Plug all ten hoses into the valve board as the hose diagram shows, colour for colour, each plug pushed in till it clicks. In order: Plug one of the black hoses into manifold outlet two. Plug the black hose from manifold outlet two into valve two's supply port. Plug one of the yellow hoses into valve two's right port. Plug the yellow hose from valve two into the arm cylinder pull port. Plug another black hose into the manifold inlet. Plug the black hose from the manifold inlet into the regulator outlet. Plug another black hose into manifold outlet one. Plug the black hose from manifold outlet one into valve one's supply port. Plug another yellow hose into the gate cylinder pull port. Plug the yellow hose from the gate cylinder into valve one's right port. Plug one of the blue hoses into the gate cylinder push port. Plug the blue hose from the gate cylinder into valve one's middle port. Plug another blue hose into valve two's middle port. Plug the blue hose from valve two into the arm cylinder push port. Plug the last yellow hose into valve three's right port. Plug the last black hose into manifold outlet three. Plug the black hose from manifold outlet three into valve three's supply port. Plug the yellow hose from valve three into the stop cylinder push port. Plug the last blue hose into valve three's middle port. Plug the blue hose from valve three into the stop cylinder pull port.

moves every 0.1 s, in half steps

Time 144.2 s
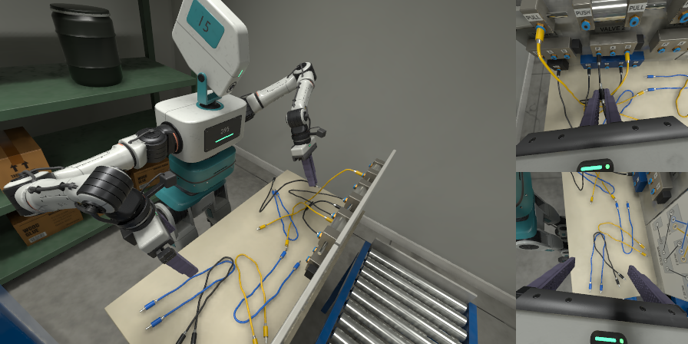C536 R469632337533591524559499419128e387606349 L574643427541587472445499417012e560561517

L498598468498518499500e527538462
L506598468498512499500e527542456
L519594468500508500500e532558458
L537586463e535570463
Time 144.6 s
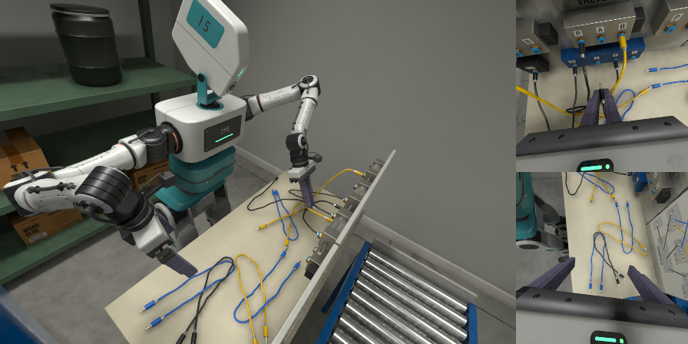C536 R469632337533591524559500419128e387606350 L576665420539587469438499422012e566571508

L549574459
L556556457
L555538459
L543522472
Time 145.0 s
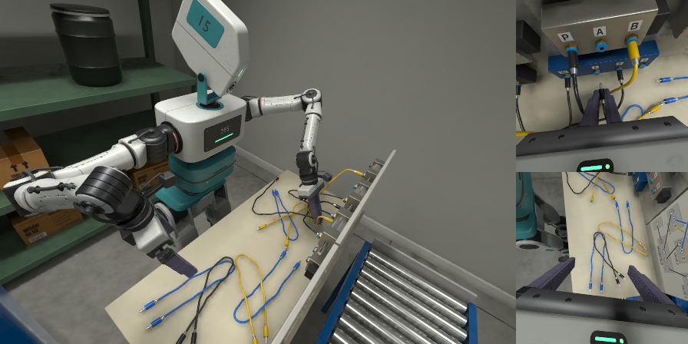C536 R469632337533591524559500419128e387606350 L587675411538587468438499422012e570583500

L526512485
L514504494
hold
hold
hold
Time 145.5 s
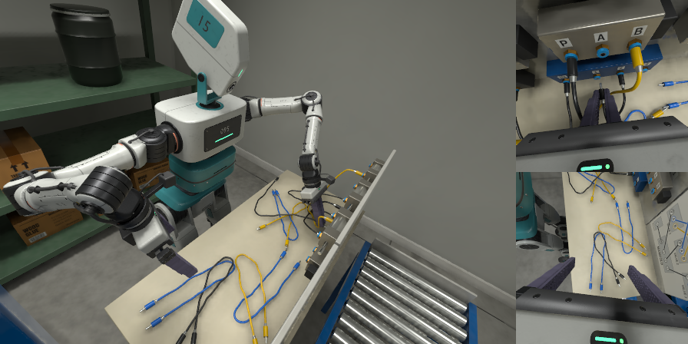C536 R469632337533591524559500419128e387606350 L589676409539586468437499422012e570584498

L516504503
L523506505
L522506505e506514508
L515504500e506520506
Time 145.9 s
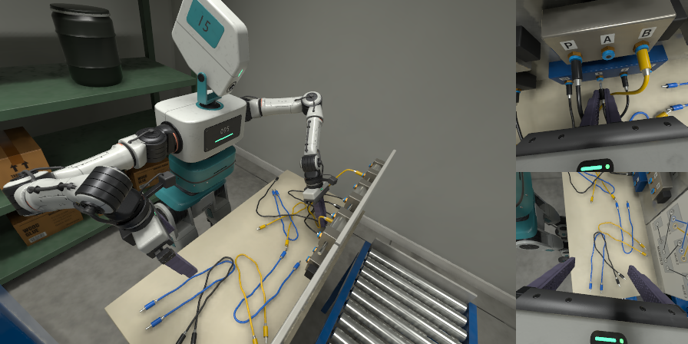C536 R469632337533591524559500419128e387606350 L592677410539586467437499422012e571586499

L514500494
L517500493
L518500491
L520500492
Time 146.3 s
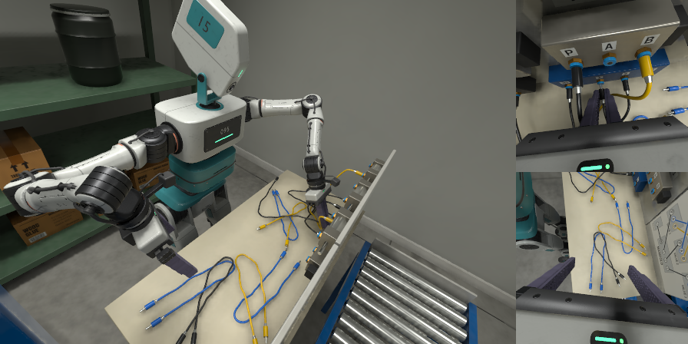C536 R469632337533591524559500419128e387606349 L594677408538587468437499422012e572588499

L519502493
hold
L511502499
hold
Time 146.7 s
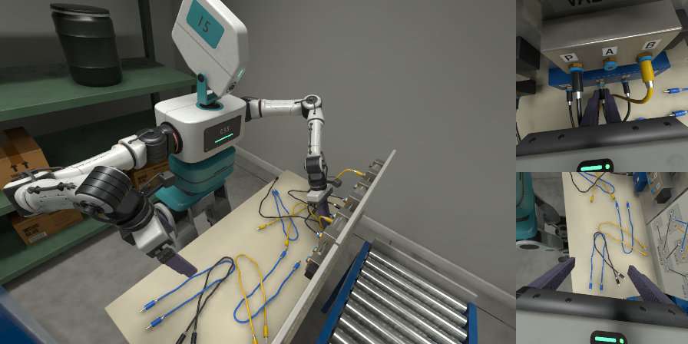C536 R469632337533591524559500419128e387606349 L595677407538587468437499422012e572589498

L511502499
L516502495
L525502489
L528504486497500495500
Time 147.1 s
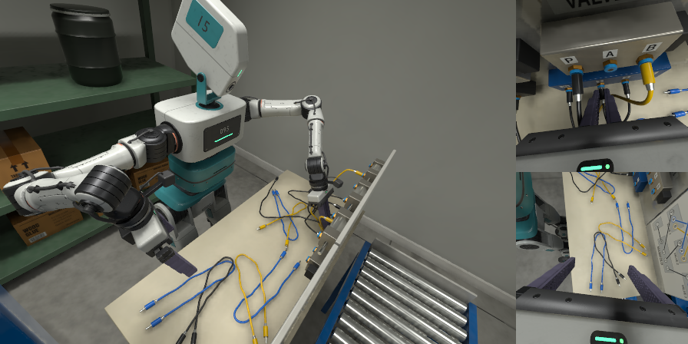C536 R469632338533591524559499419128e387606349 L595677407538587468437499422012e571589497

L528504486494500492500
L525504487494498492500
hold
L522500490501500503500
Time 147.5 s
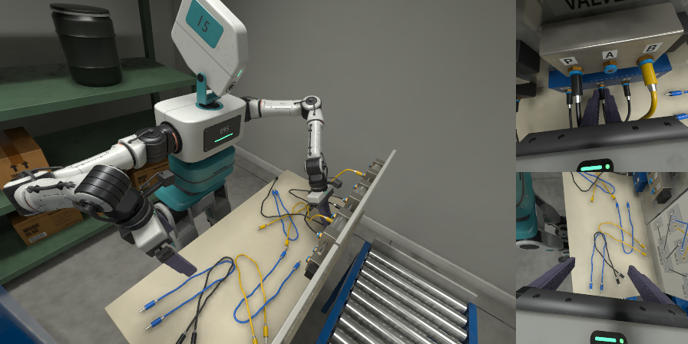C536 R469632338533591524559499419128e387606349 L596677406539586468437499422012e572589497

L522498490506500508500
L517500493
L514500496497498495500e498492499
L511500497
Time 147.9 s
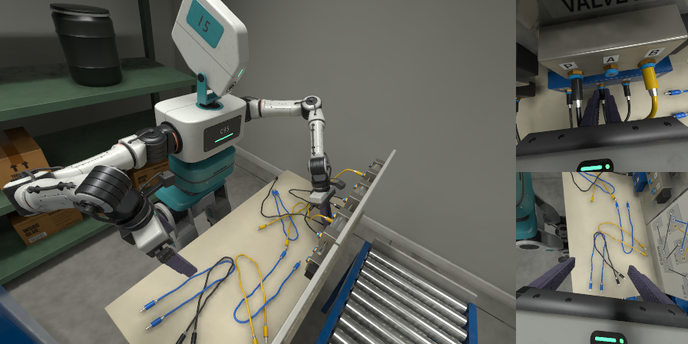C536 R469632337533591524559500419128e387606349 L596677406537588470437499422012e571589496

L511500497497500497500
hold
hold
L508498501
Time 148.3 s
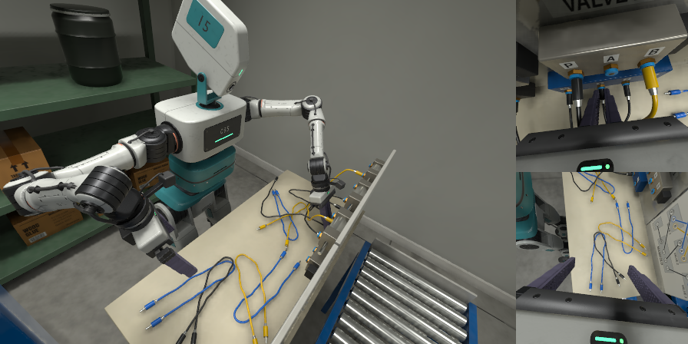C536 R469632337533591524559500419128e387606349 L596677406537588469437499422012e571589496

L503498503499498497515
L503498505
hold
hold
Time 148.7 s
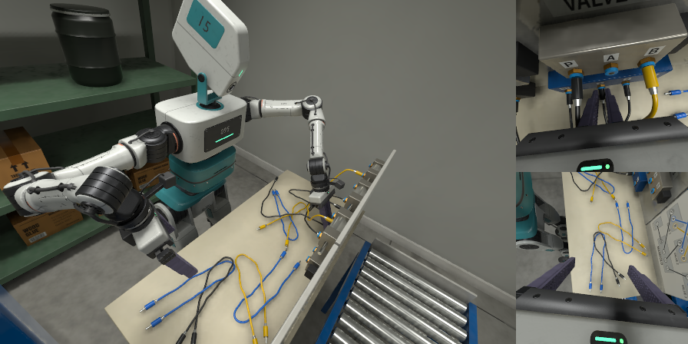C536 R469632337533591524559500419128e387606349 L596677406537587469437499422025e571589497

hold
hold
L503498505
L499490508
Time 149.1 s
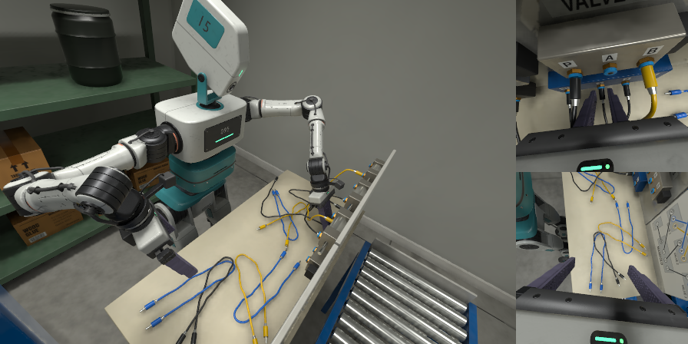C536 R469632337533591524559500419128e387606349 L596677406538588470437500422027e571588496

L494476513
L480448523
L471420533e492450544
L468398534498496499500e487442546
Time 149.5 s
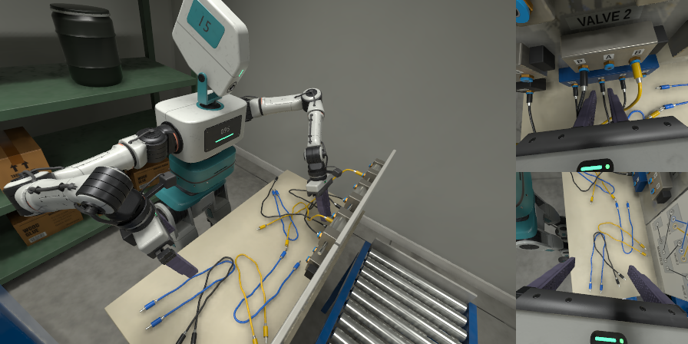C536 R469632337533591524559500419128e387606349 L591665411538587469438499422027e570582502

L470392535500492500507e483444541
L469406545501478503500e478446531
L465430558504462506500
L458464573506448508500
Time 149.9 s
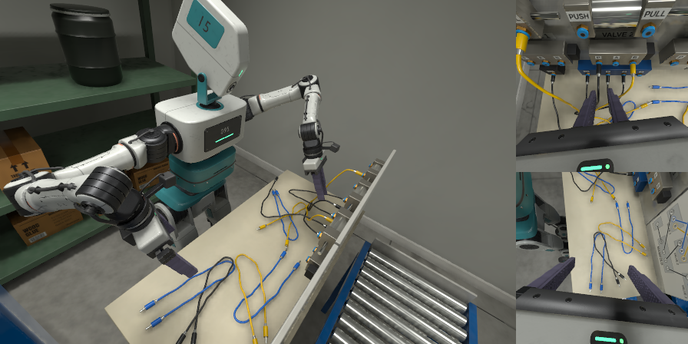C536 R469632337533591524559500419128e387606349 L583647422541589478455499411034e566571509

L451494581505440510500
L449518587505436510500e487478500
L447532588503434509500e490484499
L445542587503434511500e497494503
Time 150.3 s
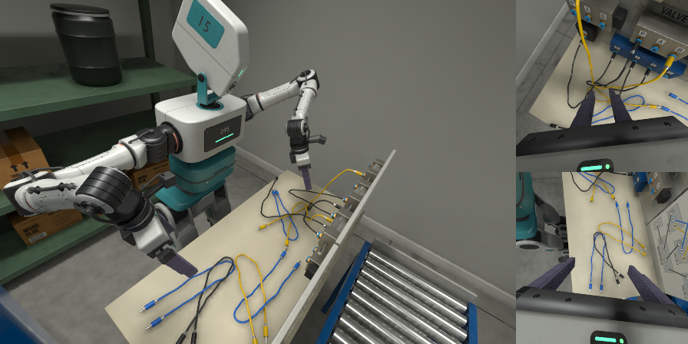C536 R469632337533591524559500419128e387606349 L572652441540592500502498400034e564566510

L445546587500436513500e501500509
L445546587498436512500e503504516
L443546587499436510500
L447542580499442510500
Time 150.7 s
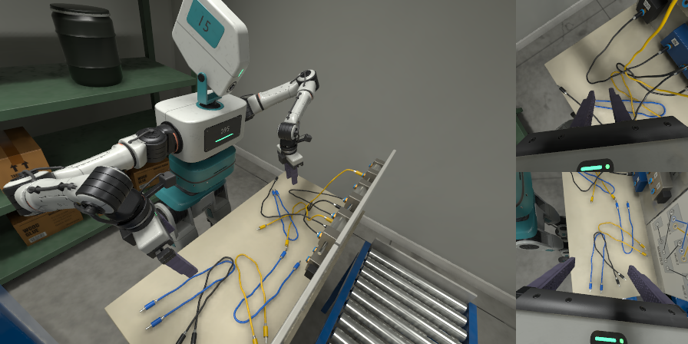C536 R469632337533591524559500419128e387606350 L559662460529595515548499413034e564567514

L455538568497450510500
L468526547498464506500
L482514524499480504500
L493504508
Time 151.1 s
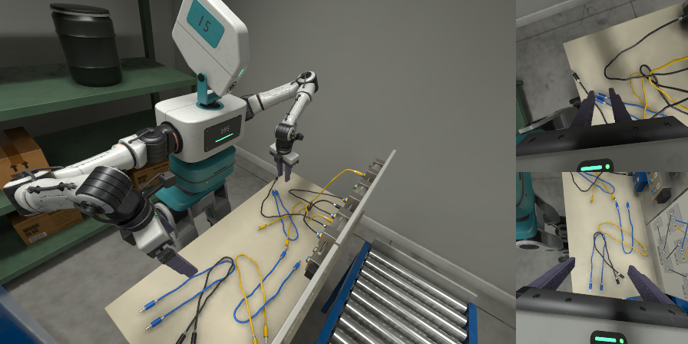C536 R469632337533591524559500419128e387606350 L553667468521596518567500426034e566570519

hold
L500500500
hold
B500500501
B500500511
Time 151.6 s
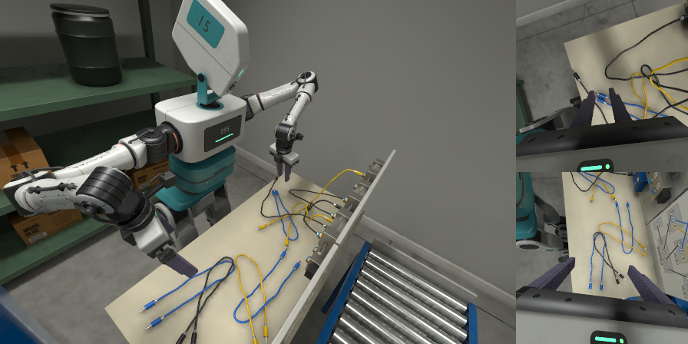C536 R470632337533591524560500420128e387606349 L553667469521596519567500426034e566570519

B500500528
L501500503 B500500544
R504500501 B500500555
B500500558
